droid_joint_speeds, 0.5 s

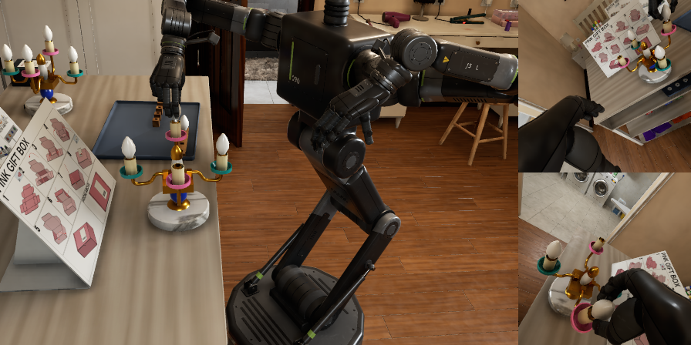R joints 103 52 -93 120 89 -55 20, 411 -101 1107, 1 3 -100, 63 78 3, 25, tips 14 26 125, 24 66 125, 7 66 125, -10 43 56, -22 42 51. L joints 69 120 -39 140 117 -65 9, 236 341 1183, 0 0 -100, -94 34 -1, 96, tips 15 12 123, 21 -106 124, 4 -106 125, -13 -107 122, -28 -104 102. Torso joints 355. Base. Camera 888 991 1652, -48 -70 -52, -84 54 5

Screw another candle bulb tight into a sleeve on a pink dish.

[0.12, -0.45, -0.05, 0.17, -0.60, -1.07, 2.29, 0.89, 0.000, 0.000, 0.000, 0.000, 0.000, 0.000, 0.000, 0.000, 0.000, 0.000, 0.000, 0.000, 0.000, 0.000, 0.000, 0.00, 0.00, 0.00, 0.00, 0.00, 0.00, 0.00, 0.00, 0.000, 0.000, 0.000, 0.000, 0.000, 0.000, 0.000, 0.000, 0.000, 0.000, 0.000, 0.000, 0.000, 0.000, 0.000, 0.000, 0.000, 0.000, 0.000]
